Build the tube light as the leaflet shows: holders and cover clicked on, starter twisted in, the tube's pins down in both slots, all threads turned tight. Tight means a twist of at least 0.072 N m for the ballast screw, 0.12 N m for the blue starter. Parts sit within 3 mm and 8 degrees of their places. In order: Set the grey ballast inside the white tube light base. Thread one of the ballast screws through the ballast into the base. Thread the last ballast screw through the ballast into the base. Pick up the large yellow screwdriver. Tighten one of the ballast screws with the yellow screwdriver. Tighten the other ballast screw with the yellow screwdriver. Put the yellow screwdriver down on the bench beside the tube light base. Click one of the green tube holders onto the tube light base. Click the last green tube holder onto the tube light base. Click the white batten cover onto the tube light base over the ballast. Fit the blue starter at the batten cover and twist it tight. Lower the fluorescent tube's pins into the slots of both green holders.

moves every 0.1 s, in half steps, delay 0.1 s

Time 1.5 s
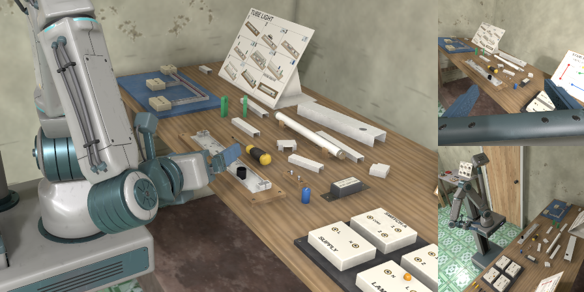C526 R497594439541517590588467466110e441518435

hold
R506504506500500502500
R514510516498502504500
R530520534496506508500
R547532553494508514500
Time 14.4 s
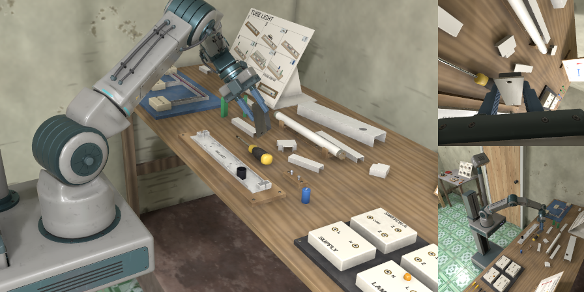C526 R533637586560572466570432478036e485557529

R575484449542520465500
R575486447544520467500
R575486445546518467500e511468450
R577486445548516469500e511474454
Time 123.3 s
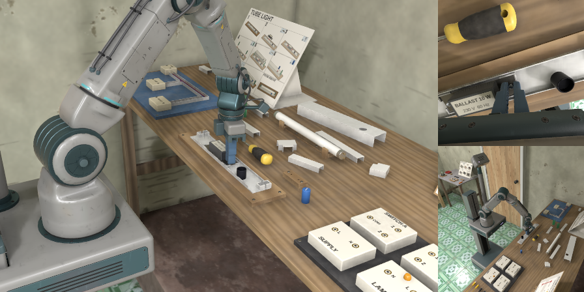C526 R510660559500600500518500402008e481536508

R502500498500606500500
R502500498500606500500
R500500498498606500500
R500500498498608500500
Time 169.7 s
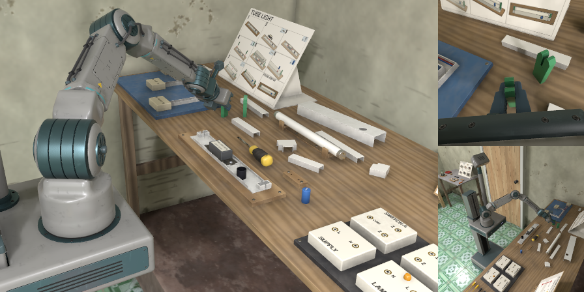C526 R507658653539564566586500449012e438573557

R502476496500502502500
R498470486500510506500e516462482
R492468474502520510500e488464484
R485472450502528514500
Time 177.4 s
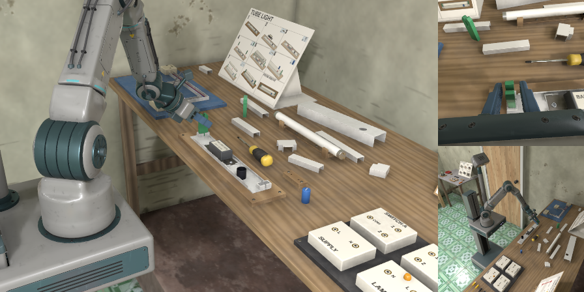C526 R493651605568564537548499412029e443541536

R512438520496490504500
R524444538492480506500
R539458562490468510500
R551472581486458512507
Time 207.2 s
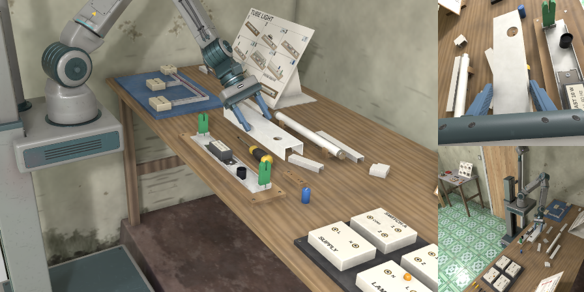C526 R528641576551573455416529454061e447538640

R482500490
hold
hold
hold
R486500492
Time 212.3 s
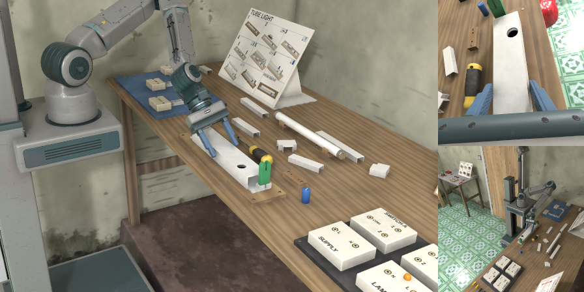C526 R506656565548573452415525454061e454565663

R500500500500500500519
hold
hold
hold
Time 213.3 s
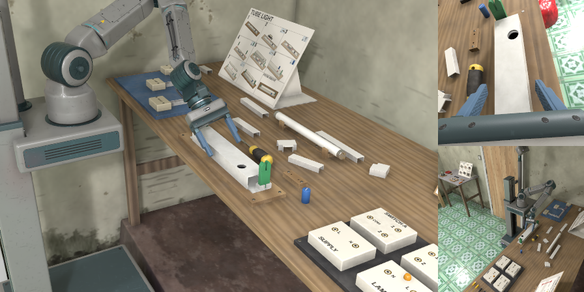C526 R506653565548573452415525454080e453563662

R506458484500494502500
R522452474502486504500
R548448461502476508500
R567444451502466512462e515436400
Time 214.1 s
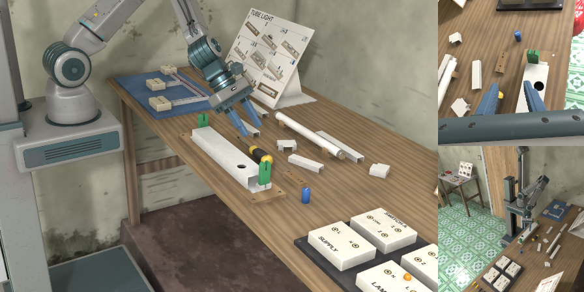C526 R526632549555579472436518425042e455542634

R581486433498436504500e561534391
R579500433496432498500e561548383
R575512435496430492500e554558373
R569520437494430488500e546566367
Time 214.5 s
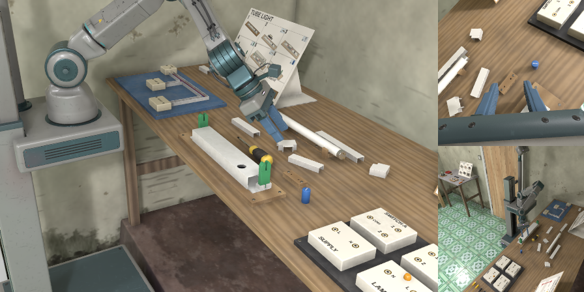C526 R543629534561579497476514404042e467548610

R557540441494432482500e536578366
R545562449494434476500e528590368
R528578458494440472500
R518580468494448472500
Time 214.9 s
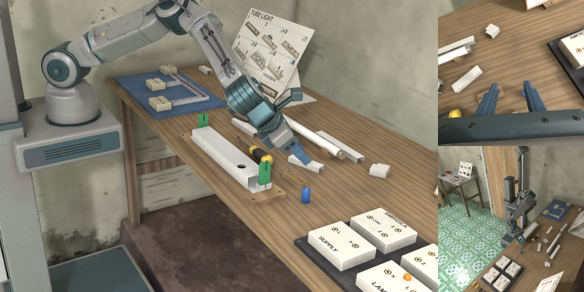C526 R554639521565572524526509404042e475564582

R510564478494464478500
R506542488496478484500
R504520496
hold
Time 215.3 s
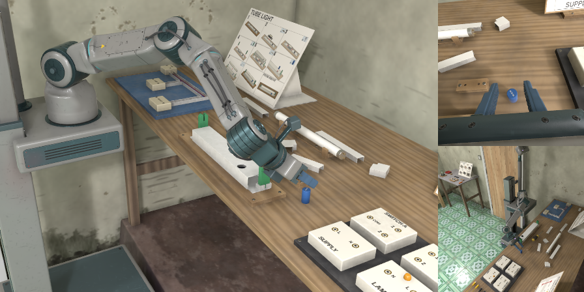C526 R556650517567564538549500413042e476579565

R500502502500500500500
hold
hold
hold
R502510500
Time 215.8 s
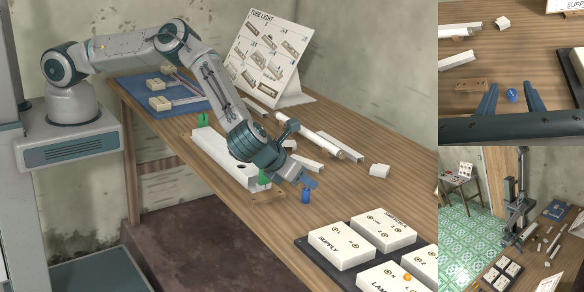C526 R556651517567564538549500413042e476580565

R502522502500498500500
R504534502
R504536502
R502530502
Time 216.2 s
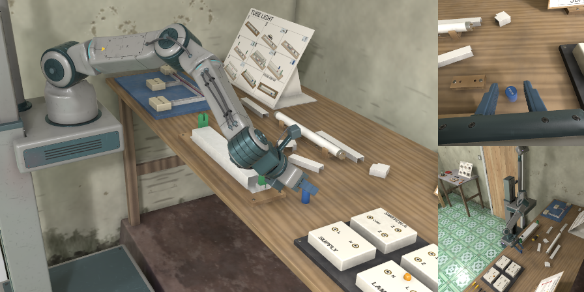C526 R557656517566564538550500414042e476583564

R502516502
hold
R500502500
R500502500500500500460
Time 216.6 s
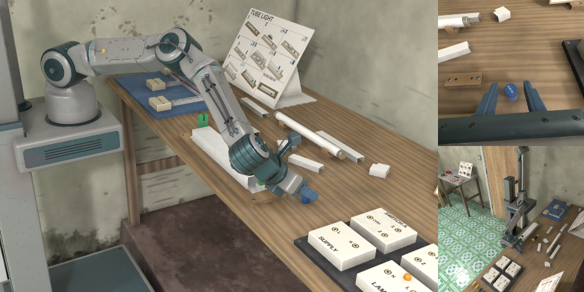C526 R557659518566564539550500414042e476586563

R500500500500500500460e504506504
R500500500500500500466
hold
hold
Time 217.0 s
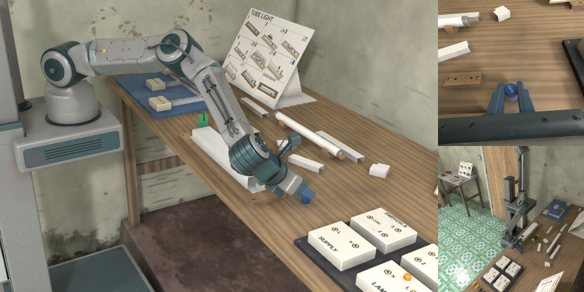C526 R557660518566564539550500414019e477587564

hold
R500494500
R500490500
R498482500
R496474500
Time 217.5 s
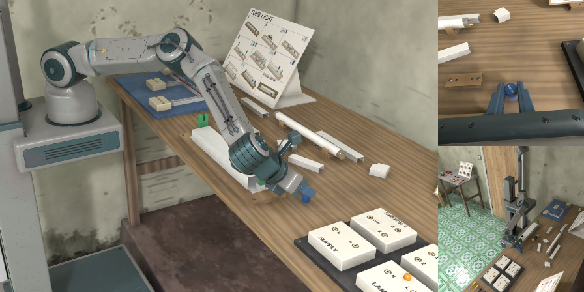C526 R557658518566564539550500414019e477586564

R482462492
R466454484500498500500
R442442473500496500500
R422434471500494500500e478448494
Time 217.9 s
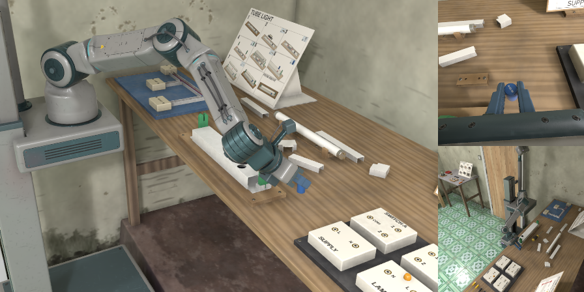C526 R552650515566564539551500414019e475580564

R406434481500492502500
R402442501500492502500
R406454529500490500500
R413470555500490500500e483436544
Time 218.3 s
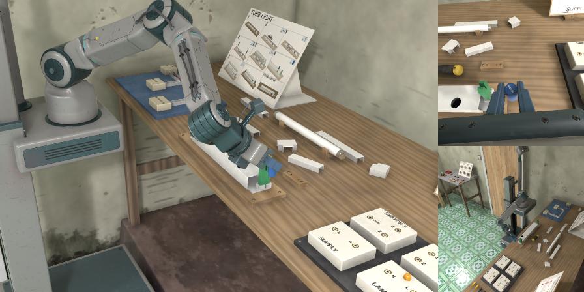C526 R532637513564564542555499416019e470567564

R433492579500490502500e491448558
R453510593500490502500e495458560
R471526596500492502500e501470556
R483534584500494500500e505484548
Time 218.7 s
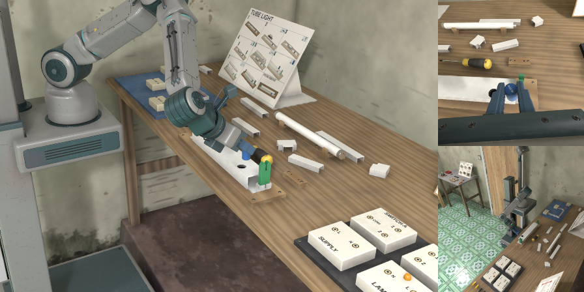C526 R519636530562564546560499420019e467555575

R493536558
R496534532
R498524512
R500514504
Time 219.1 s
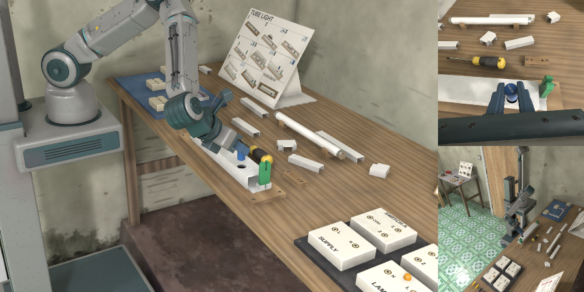C526 R518643541561564547562499421019e468553582

hold
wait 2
R500502500
R502506500502498502500
R502510502
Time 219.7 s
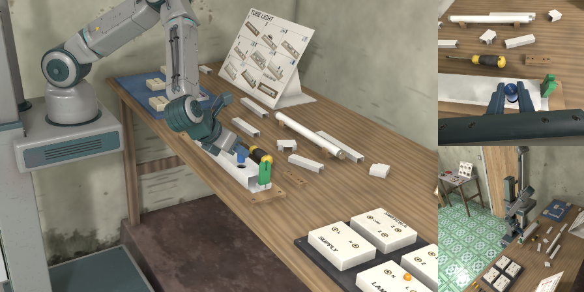C526 R518644541561564547562499421019e469554582

R502512502
R502512500
R500512500
R500512500
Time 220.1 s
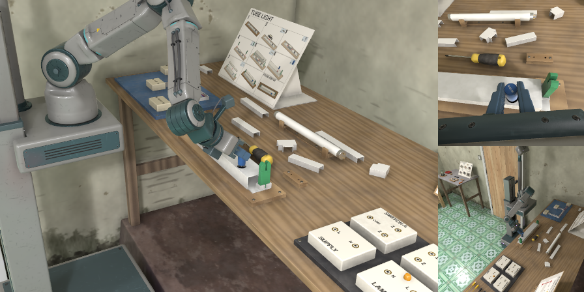C526 R518646541560564548562501422019e470556581

R500510500
R500510500
R498512500
R498512500
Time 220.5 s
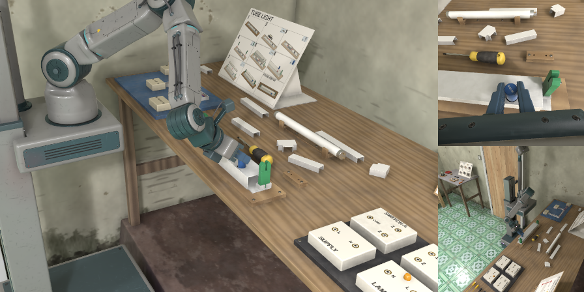C526 R518649541560564548562501422019e471557581

R500510500
R500510500
R500510500
R500510500
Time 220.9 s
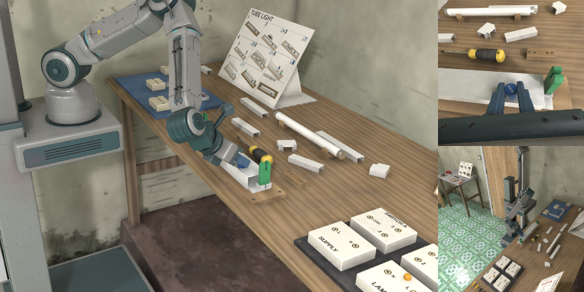C526 R518651541560564548562501422019e471559580

R500508500500500502500
R500500500
hold
R500500500500500500500
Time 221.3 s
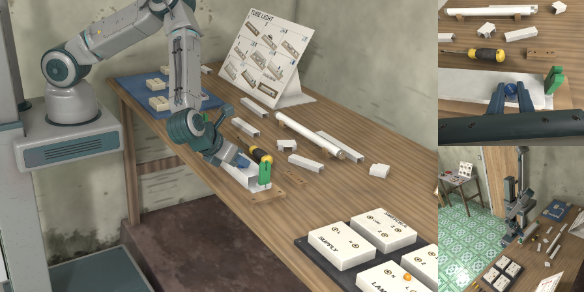C526 R518651541560564548562501422019e471559580

hold
hold
hold
R500500500500508502500
R500502498500524502500
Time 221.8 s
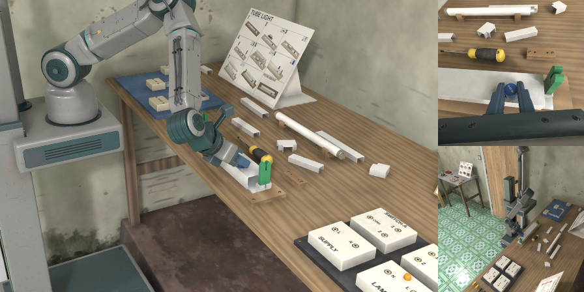C526 R518651541560564548562500422019e471559580

R502502496500536502500
R502502496500538502500
R502504496500538502500
R502504496500538502500
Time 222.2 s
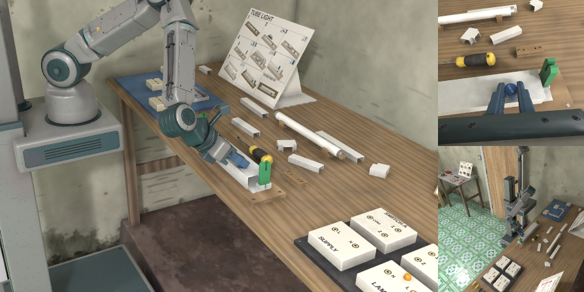C526 R518652541570564531540500408019e470554584

R502502496500538502500
R500502496500538502500
R500502496500538502500
R500502496500538502500
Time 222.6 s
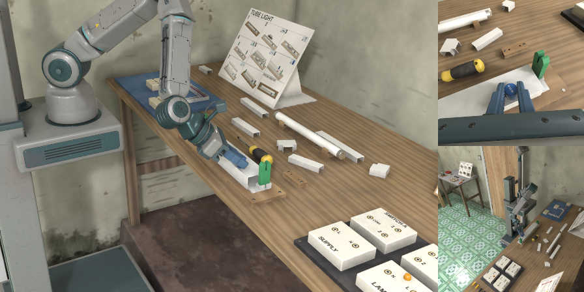C526 R519652540576564510513500401019e468549591

R500502496500540500500
R500504496500540500500
R500502496502538502500
R500502496502538502500
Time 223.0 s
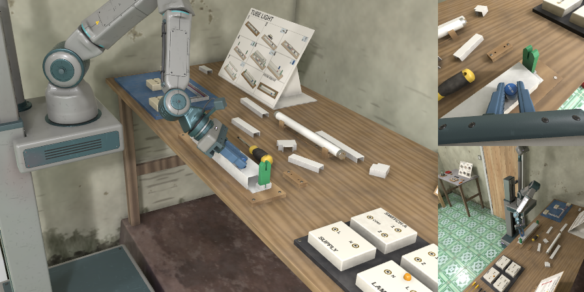C526 R519652540576564487484500401019e466546600

R500502496500538500500
R500502496500538500500
R500502496502538502500
R500502496502538502500
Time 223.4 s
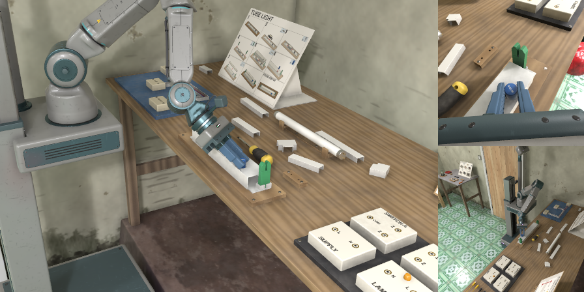C526 R518652539569564467457500410019e465545610

R500502496500540500500
R500504496500540500500
R500502496500540500500
R500502496498540500500
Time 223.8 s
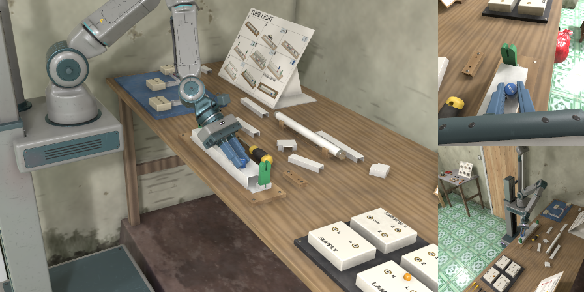C526 R518652539557565450433501425019e465548621

R498502496498542502500
R500502496500540500500
R498502498500540500500
R498502498500542500500
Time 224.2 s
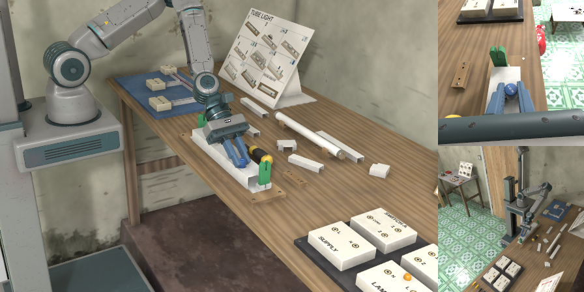C526 R517652538540564435415500448020e467558637

R498504498500540500500
R500504498500540500500
R500502498500532500500
hold
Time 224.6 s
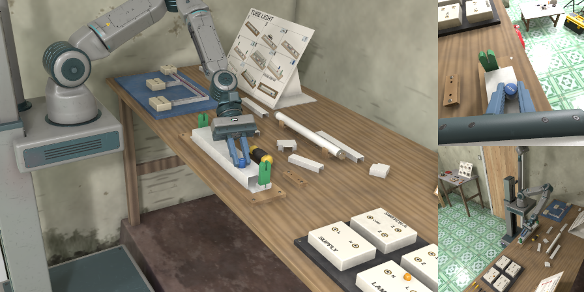C526 R517652538520564426403499474020e468562641

R500502498502504500500
hold
hold
R502502500500502500518
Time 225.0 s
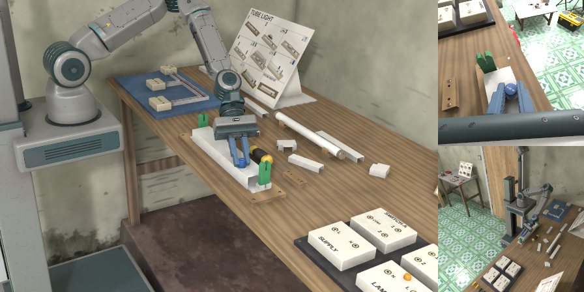C526 R517652538517564425403500477019e468562640

hold
hold
R502502498
hold
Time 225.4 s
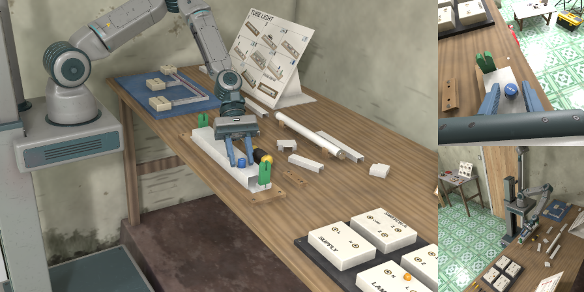C526 R517652538516564425402500479037e468562640

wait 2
R502498500
R502494502
R502484502
R504476502500498500500e488472488
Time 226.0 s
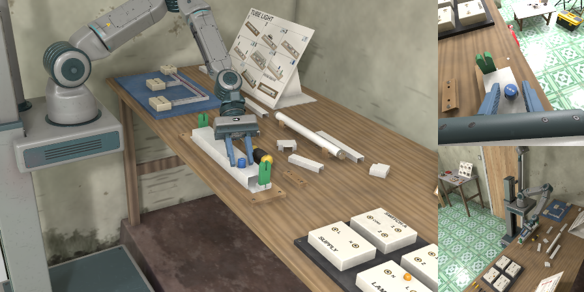C526 R517651538516564425402500479037e468562640

R516468508502496500500
R532462518502496500500
R554458533502494502500e482456472
R571460545502492502509e485452456
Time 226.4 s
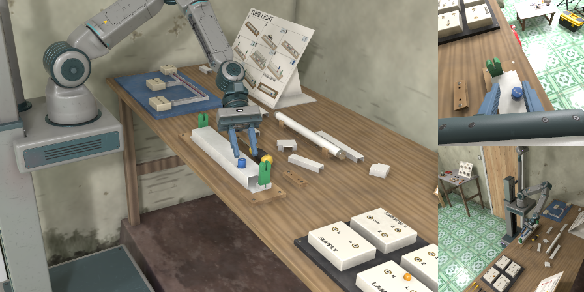C526 R520645540518565426403500477037e465555637

R585464549502490500500e491460444
R595474557504488500500e503480448
R603488563504486500500e516504460
R603500563502486502500e528522468
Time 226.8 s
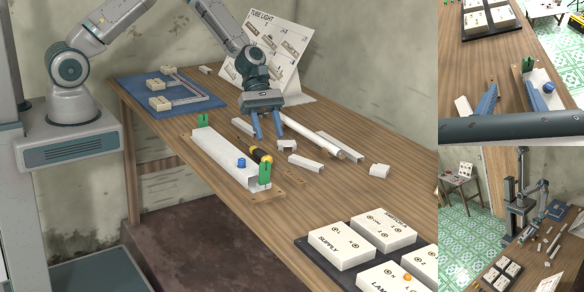C526 R538637550523566428405500470046e463547627

R601510563502488502500
R599518561504488500500
R597532561504486500500e542558481
R593542557502486500500e546570483
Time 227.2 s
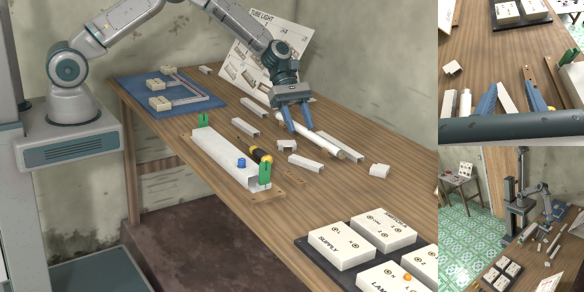C526 R560638564528568432408499461046e470555622

R585548549502488498500
R571548545502490498500
R552538533500492498500
R532524520
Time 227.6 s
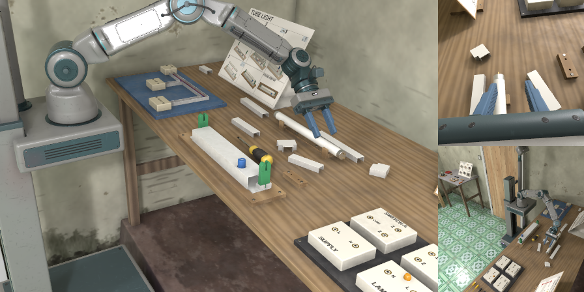C526 R578647575533569436411500454046e479570619

R514510510500496500500
R504502504
hold
R500502500
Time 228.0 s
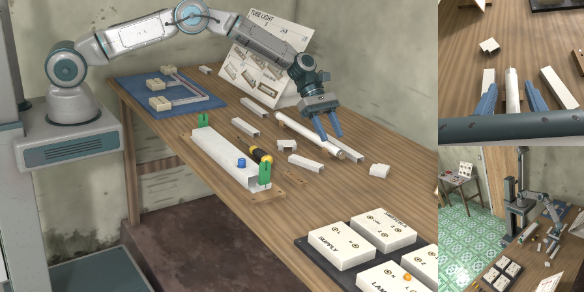C526 R582650577535569436413500451046e481576619

hold
hold
R494506508500502500500
R490514518
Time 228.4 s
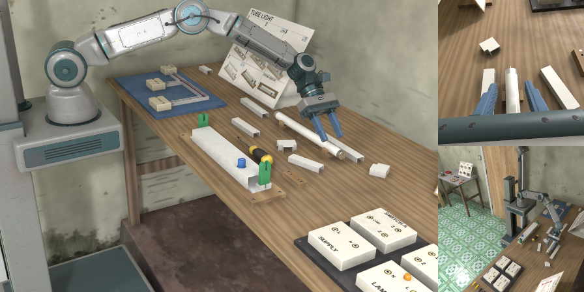C526 R582651577535569436413500451046e481576619

R484526530
R478532538500502498500
R478532538
R484524532
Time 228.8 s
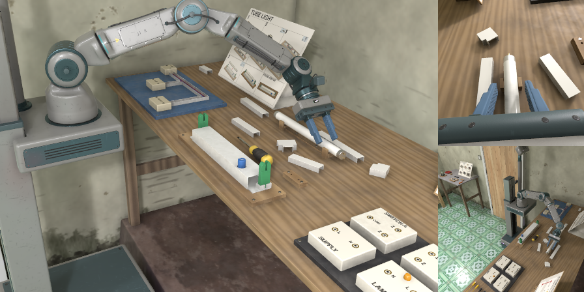C526 R579656583535568436412500452046e480576623

R490516520
R494510512
R496504506
hold
